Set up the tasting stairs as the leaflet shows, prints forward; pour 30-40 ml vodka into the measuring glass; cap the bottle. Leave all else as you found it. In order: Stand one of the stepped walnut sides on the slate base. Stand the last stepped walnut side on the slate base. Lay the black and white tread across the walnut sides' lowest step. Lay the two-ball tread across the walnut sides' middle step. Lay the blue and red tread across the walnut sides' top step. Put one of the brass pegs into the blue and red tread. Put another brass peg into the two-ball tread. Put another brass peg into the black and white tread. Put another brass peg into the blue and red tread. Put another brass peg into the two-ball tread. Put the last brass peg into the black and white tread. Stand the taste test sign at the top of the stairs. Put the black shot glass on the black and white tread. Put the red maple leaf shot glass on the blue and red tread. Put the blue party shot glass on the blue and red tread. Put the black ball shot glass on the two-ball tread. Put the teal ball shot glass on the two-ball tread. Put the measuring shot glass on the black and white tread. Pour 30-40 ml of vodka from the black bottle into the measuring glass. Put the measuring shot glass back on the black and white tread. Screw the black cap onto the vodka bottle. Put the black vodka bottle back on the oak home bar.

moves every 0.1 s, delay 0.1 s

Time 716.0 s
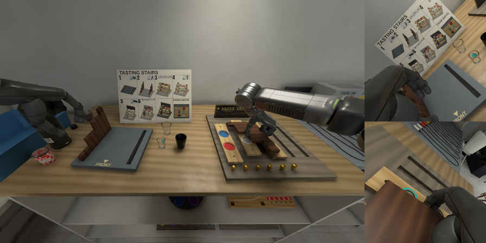C537 R584596354500600499600500502069t515506625i524590625m506590625r490543556l478542551e602538289 L425551311502600508475508404036t516479624i523428625m506428626r490460566l478461560e366544239 E500529

hold
R500500499t501520499i499489500m500490499
Rt500507500i500496500m500496500
Rt500499500i500501500m500501500
Rt500499500i500501500m500501500
Rt500499500i500502500m500502500
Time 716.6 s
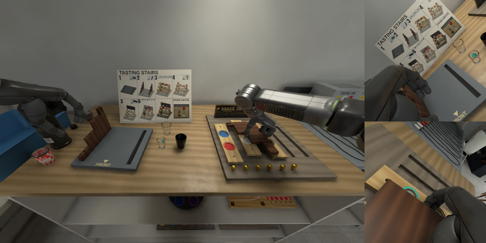C537 R584596354500600499600500502071t515505625i524590625m506590625r490543556l478542551e602538289 L425551311502600508475508404036t516479624i523428625m506428626r490460566l478461560e366544239 E500529

Rt500499500i500503500m500503500
Rt500494500i500506500m500507500r500499501l500499501
Rt500488499i500507500m500512500r500499502
Rt500491500i500506500m500513500r500498506l501498505
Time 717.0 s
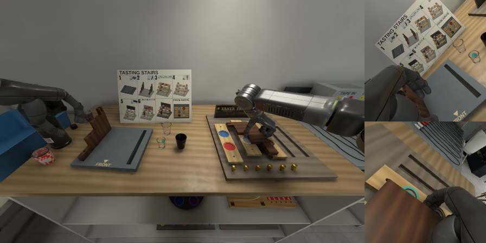C537 R584596354500600499600500502081t515500625i524596625m506595625r490543556l478541551e602538289 L425551311502600508475508404036t516479624i523428625m506428626r490460566l478461560e366544239 E500529

Rt500496500m500511500r500499504l501499503
Rr500497504l501499503
R501499499r500499505l500499504
R501498499m501500500
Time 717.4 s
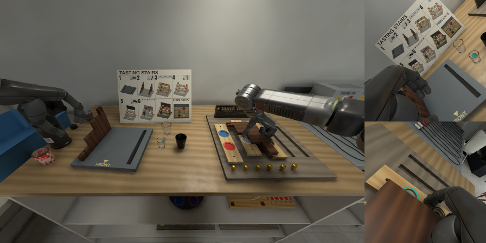C537 R584596354500600499600500502095t515493624i524601625m506607625r490540561l479540555e602538289 L425551311502600508475508404036t516479624i523428625m506428626r490460566l478461560e366544239 E500529

R501495499m501498500l500500504
R500490499m500495500r500500502
R500481499m500494500e497489497
R500474499
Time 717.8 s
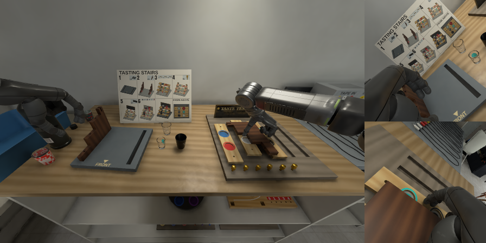C537 R584594354500600499600500502094t515493624i524601625m507604625r490540566l478539560e602538288 L425551311502600508475508404036t516479624i523428625m506428626r490460566l478461560e366544239 E500529

R501480499
R501492499
hold
hold
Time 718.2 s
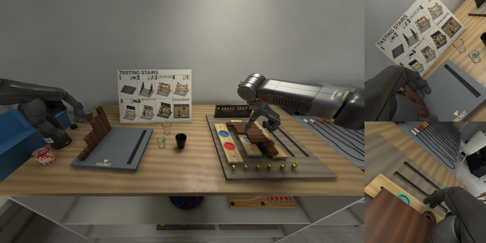C537 R584588354500600499600500502092t515493624i524601625m507601625r490540566l478539560e601534288 L425551311502600508475508404036t516479624i523428625m506428626r490460566l478461560e366544239 E500529

Rm500499500
Rt500498500i498501500m499485499
Rt500496499i495503499m498462486
Rt500495499i493504499m499448463
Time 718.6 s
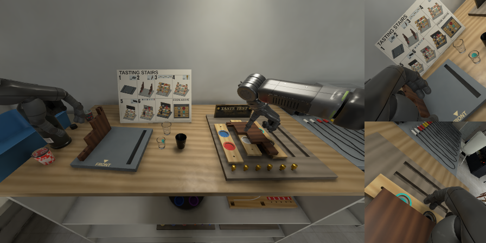C537 R584588354500600499600500503090t515492624i523601625m506592625r490540566l478539560e601534287 L425551311502600508475508404036t516479624i523428625m506428626r490460566l478461560e366544239 E500529

Ri494504499m501459452
hold
hold
Ri499501500
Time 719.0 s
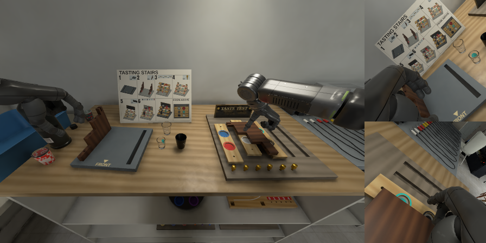C537 R584588354500600499600500502071t515488623i516604624m506544577r490540566l478539560e601534287 L425551311502600508475508404036t516479624i523428625m506428626r490460566l478461560e366544239 E500529

hold
Rm500500499
hold
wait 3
R494498504500488500500t500509501i500489502
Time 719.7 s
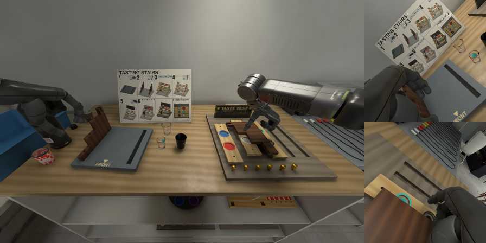C537 R584588354500600499600500502071t515488623i515606624m506543574r490540566l478539560e601534287 L425551311502600508475508404036t516479624i523428625m506428626r490460566l478461560e366544239 E500529

R488497509500477500500t500515501i500484502
R485496512501472500500t500515501i500484501
R486496512501471500500t500512500i500488500e504496496
R486497512500471500500t500513500i500489500
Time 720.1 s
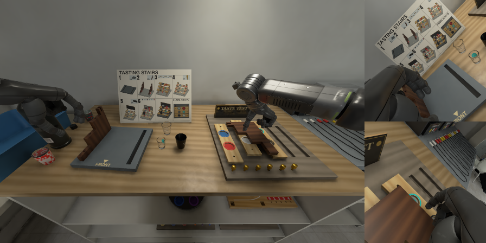C537 R580587358500600499596500528051t516501624i515591626m506543574r490540566l478539560e602534287 L425551311502600508475508404036t516479624i523428625m506428626r490460566l478461560e366544239 E500529

R486497511500471500500t500514500i500488500
R485498511500472501500t500513500i500488500
R486497512501472501500t500501500i500498500
R486496512501472501500t500508499i501491499m500500498r500501498l501500498
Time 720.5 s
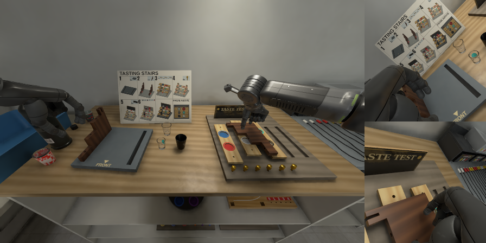C537 R574587363500600499576501565029t515516624i515577625m506543574r490540566l478539560e604534285 L425551312502600508475508404036t516479624i523428625m506428626r490460566l478461560e366544239 E500529

R486496511501472500500t500501500i500497500m499500500r500501500l501500500e506501495
R485496512501471500500t500503500e503501498
R486497512501472501500t500503500i500496500m500500501
R486497512500472501500t500513498i501487497m500500498r500500498l500500498
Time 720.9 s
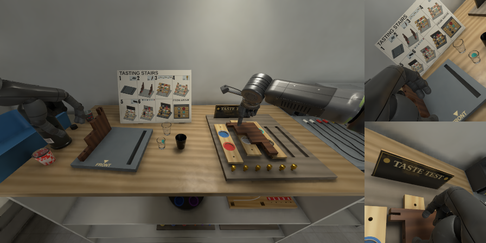C537 R568585369501600500544500590023t515520624i516572625m506543574r490541566l479539559e606535284 L425551312502600508475508404036t516479624i523428625m506428626r490460566l478461560e366544239 E500529

R486498511500472501500t500502500i500498500m500501500r500499500l499500500
R487502510500475500500t499498500i499505500
R491506508501480500500m500500502l500500501
R495505504501488501500
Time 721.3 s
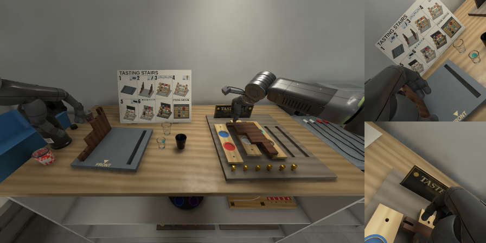C537 R562585373500600499510501599013t515526624i516565624m506543573r491540565l479539559e607538285 L425551312502600508475508404036t516479624i523428625m506428626r490460566l478461560e366544239 E500529

hold
hold
hold
R500499499
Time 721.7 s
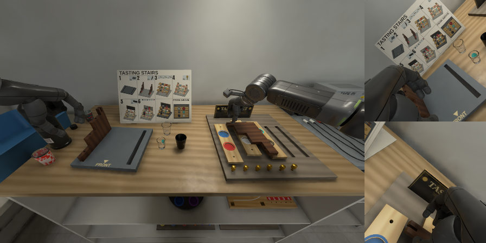C537 R560587375500600500496500600021t515522624i515572625m506543575r491540566l479539559e607540285 L425551311502600508475508404036t516479624i523428625m506428626r490460566l478461560e366544239 E500529

hold
R501506500
R501517501500501500500e498503503
R501522500500502500500
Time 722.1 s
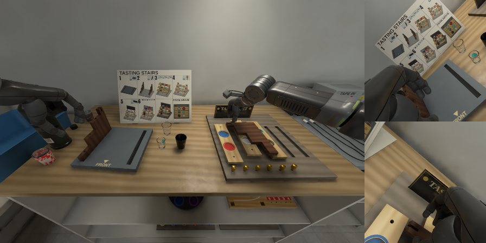C537 R560589375500600500496500600021t515522624i515572625m506543575r491540566l479539559e607540285 L425551312502600508475508404036t516479624i523428625m506428626r490460566l478461560e366544239 E500529

R500516500
R501509499
R501507499
R501506499
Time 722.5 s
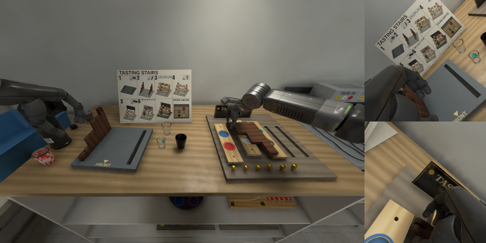C537 R560595375500600500498500600021t515522624i515572625m506543575r491540566l479539559e607542286 L425551311502600508475508404036t516479624i523428625m506428626r490460566l478461560e366544239 E500529

hold
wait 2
Rt501504500i500497500
hold
Rt500504500
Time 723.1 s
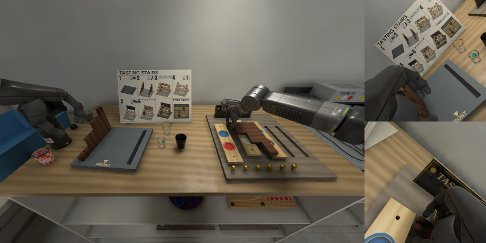C537 R560597375500600500498500600021t515522624i515572625m506543575r491540566l479539559e607543286 L425551311502600508475508404036t516479624i523428625m506428626r490460566l478461560e366544239 E500529

Rt500503500i500497500
Rt500503500i500497500
Rt500503500i500497500
Rt500503500i500497500
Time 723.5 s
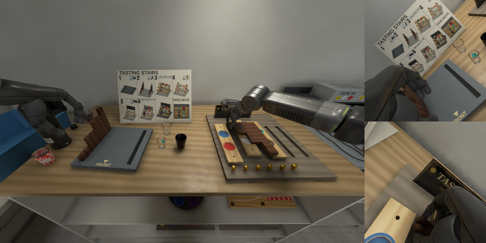C537 R560597375500600500498500600013t515527624i516568625m506543574r491540566l479539559e607543286 L425551311502600508475508404036t516479624i523428625m506428626r490460566l478461560e366544239 E500529

Rt500503500i500497500
Rt500498500i500497500
Ri500497500
Rt500501500i499500500
Rt500507499i500496499m500500499r500501499l500500499
Rt501512498i501491498m500500497r500500497l500500497
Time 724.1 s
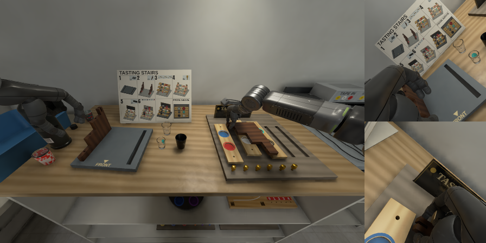C537 R560597375500600500498500600012t515527624i515566625m506543574r491540566l479539559e607543286 L425551311502600508475508404036t516479624i523428625m506428626r490460566l478461560e366544239 E500529

Rt501513497i502489497l501500497
R501493499i502489497m500500497r500500497
R503484499t501512497i502488497m500500497r500500497l501501498
R506476499m500500497l500500498
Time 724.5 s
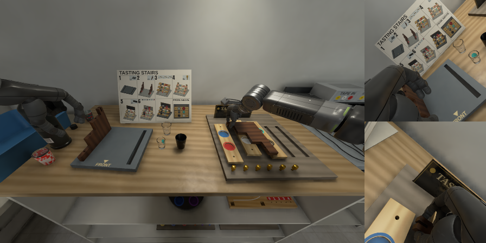C537 R560595375500600500498500600009t515530624i516564625m506543571r491540563l479539556e607543286 L425551311502600508475508404036t516479624i523428625m506428626r490460566l478461560e366544239 E500529

R508473499m500500497r499500497l500500498
R509474499i501488496m500500497r499500497l500500498
R510475499
R512476499m500500497r500501497l500501498
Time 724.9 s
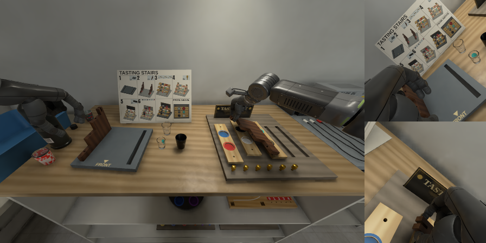C537 R564585375500600500498500600009t515530624i516564625m506543567r490540559l479540554e608540285 L425551311502600508475508404036t516479624i523428625m506428626r490460566l478461560e366544239 E500529

R514478499e500490497
R516479499m500500497l500501498
R517479499
R519481499m500501498r500502499l500501499
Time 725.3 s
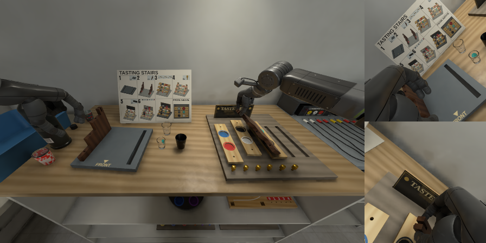C537 R570576375500600500498500600009t515530624i516564625m506543564r490541557l478541552e609536282 L425551311502600508475508404036t516479624i523428625m506428626r490460566l478461560e366544239 E500529

R521483500500500499500
R522485500
R522486499
R523488499
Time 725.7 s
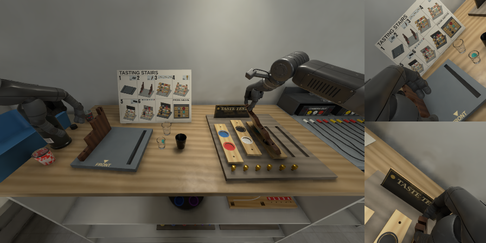C537 R577571376500600500498500600009t515530624i516564625m506544563r490542556l478542551e610535281 L425551311502600508475508404036t516479624i523428625m506428626r490460566l478461560e366544239 E500529

R524490499
R522492499
R519494499
R514497500
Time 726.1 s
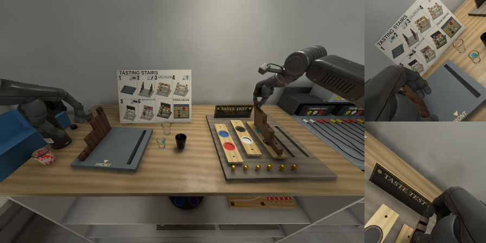C537 R586567376500600500498500600009t515530624i516563625m506544563r490542556l478542551e612536279 L425551311502600508475508404036t516479624i523428625m506428626r490460566l478461560e366544239 E500529

R512498500
R511498499e501497498
R511499499
R511499499
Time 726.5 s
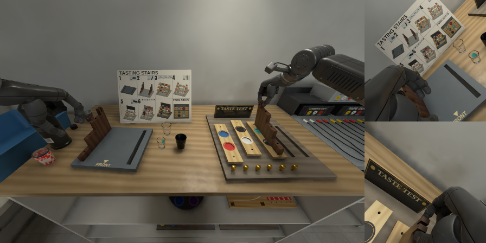C537 R592566376500600500498500600007t516531624i516563624m506544563r490542556l478542551e613536278 L425551312502600508475508404036t516479624i523428625m506428626r490460566l478461560e366544239 E500529

R510499499
R508499499
Rt501511497i501491498m500501500r499501499
R501499499
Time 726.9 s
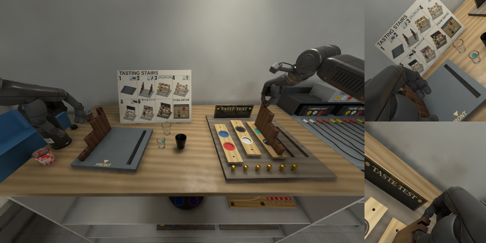C537 R596566376500600500498500600006t516532624i516562624m506544563r490542556l478542551e613536278 L425551312502600508475508404036t516479624i523428625m506428626r490460566l478461560e366544239 E500529

hold
Rt501512496i501490497
Rt501506499i501495499
Rt500499500i501500500
Rt500499500i500501500
Rt500499500i500501500
Rt500499500i500501500
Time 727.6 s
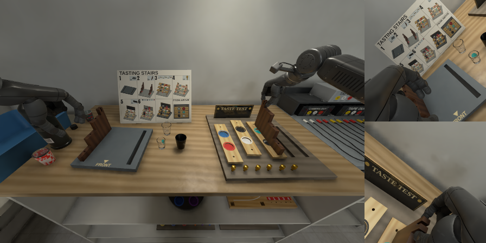C537 R596566376500600500498500600010t516530624i516564625m506545563r489543556l478542551e613536278 L425551312502600508475508404036t516479624i523428625m506428626r490460566l478461560e366544239 E500529

Rt500498500i500502500
Rt500492500i500508500m500498503r500498504l501498502
Rt500491500i500509500m500498507r500499504l501498503
Rt500494500i500506500m500499508r500498507l501498506
Ri499501500m500499507
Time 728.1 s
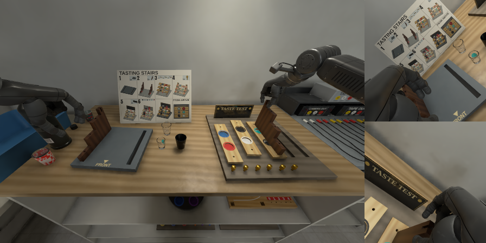C537 R596566376500600500498500600021t515521625i516572625m506543567r490542559l479540553e613536278 L425551312502600508475508404036t516479624i523428625m506428626r490460566l478461560e366544239 E500529

Rm500500505r500500504
Rt500501500r500500502l500500502
R500496499r500500502l500500502
R500493499m500501501
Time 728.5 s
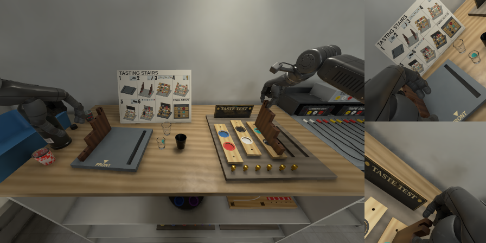C537 R596566376500600500498500600022t515521625i515572625m506543573r490541564l479539558e613536278 L425551312502600508475508404036t516479624i523428625m506428626r490460566l478461560e366544239 E500529

R500485499r500500502
R500476499
R500476499r500499501
R500486499
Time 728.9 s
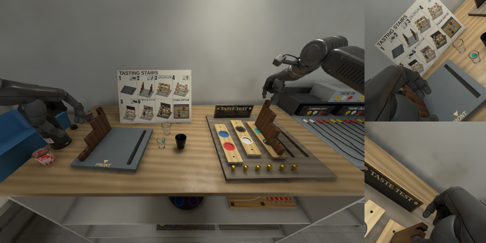C537 R596559376500600500498500600022t516522625i515572625m506544574r490541566l478539559e612534278 L425551312502600508475508404036t516479624i523428625m506428626r490460566l478461560e366544239 E500529

hold
hold
R500499499
hold
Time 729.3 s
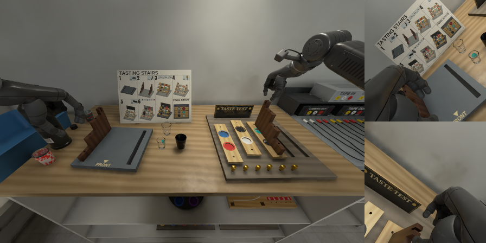C537 R596557376500600500498500600022t516522625i515572625m506544574r490540566l478539559e611533279 L425551312502600508475508404036t516479624i523428625m506428626r490460566l478461560e366544239 E500529

hold
hold
hold
R500496498 L500496498
R500488498e499505504 L500489497e501499505
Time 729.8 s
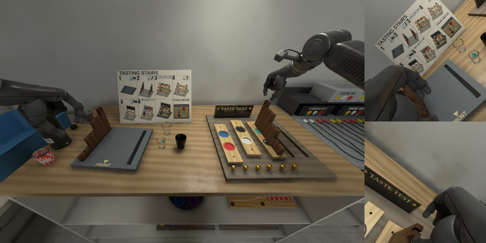C537 R596557376500600500498500600022t516522625i515572625m506544574r490540566l478539559e611532279 L425551312502600508475508404036t516479624i523428625m506428626r490460566l478461560e366544239 E500529

R500477497501500500500e496507508 L500480497501500500500e502495510
R501472498e491503510 L500474498e503491513
R500476498e491495508 L500476499e503488509
R500483499e491493505 L500482499e502488505
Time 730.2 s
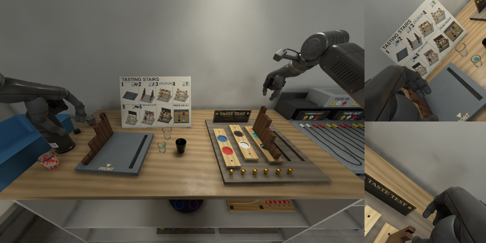C536 R596554379500600501498499600022t516522625i515572625m506544574r490540566l478539559e609539284 L424549314502600509475509404036t516479624i523428625m506428626r490460566l478461560e366547245 E500529

R500484500e491492504 L500484500e502489505
R500484500e491492505 L500483500e502489506
R500483500e489492506 L501482500e503490507
R500486500e489495507 L500484500500500500500e504493508
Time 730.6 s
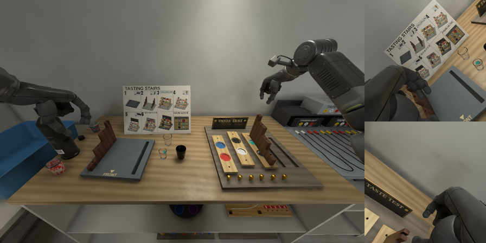C534 R596556383500600501498499600022t516522625i515572625m506544574r490540566l478539559e605545291 L424550319502600509475509404036t516479624i523428625m506428626r490460566l478461560e367552252 E500529

R500493500499500500500e489499507 Le503498505
Re493503504 L500498500
hold
hold
